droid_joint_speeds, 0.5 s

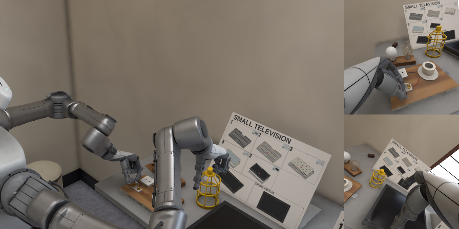R joints 34 87 -3 124 80 -87 44, 550 -434 261, 0 0 -100, 100 0 0, 104, tips 9 -10 133, 26 112 135, 7 113 135, -11 43 71. L joints 74 33 -65 115 -137 82 -70, 532 -91 54, 2 -44 -90, -99 -11 3, 0, tips 18 -42 122, 19 -58 124, 7 -48 70, -11 -45 63. Torso joints 644. Camera -245 -1097 1010, 61 64 -46, 74 -67 4

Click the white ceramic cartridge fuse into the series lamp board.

[0.01, 0.00, 0.00, 0.00, 0.00, 0.00, 0.00, 0.00, 0.000, 0.000, 0.000, 0.000, 0.000, 0.000, 0.000, 0.000, 0.000, 0.000, 0.000, 0.000, -0.02, -0.01, -0.02, 0.00, -0.05, -0.01, 0.04, 1.00, 0.000, 0.000, 0.000, 0.000, 0.000, 0.000, 0.000, 0.000, 0.000, 0.000, 0.000, 0.000, -0.002]
